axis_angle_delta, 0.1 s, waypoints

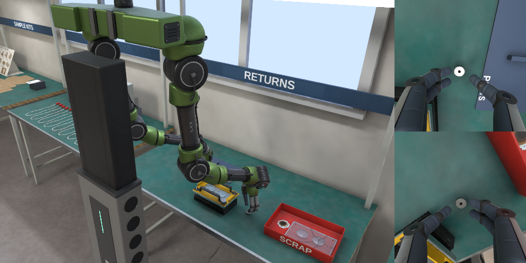R 425 -309 829, 0 0 -100, -50 -86 0, 32, tips 0 -25 145, 12 24 147, -12 24 146. L 509 31 829, 0 1 -100, 100 0 0, 33, tips 0 26 145, 12 -24 147, -12 -24 147. Base. Camera -677 -916 1862, 68 58 -45, 65 -76 0

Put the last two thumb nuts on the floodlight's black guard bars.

right position: -0.1 0.1 -2.7; rotation: 0.11 0.99 -0.03 0.1; gripper: 3.3; thumb: 0.0 -0.1 0.0; index: 0.0 0.1 0.0; middle: 0.0 0.0 0.0
left position: 0.0 0.0 -2.8; rotation: -0.18 0.46 -0.87 0.9; gripper: 3.3; thumb: 0.0 0.0 0.0; index: 0.0 -0.1 0.0; middle: 0.0 0.0 0.0
base: 0.0 0.0 0.1
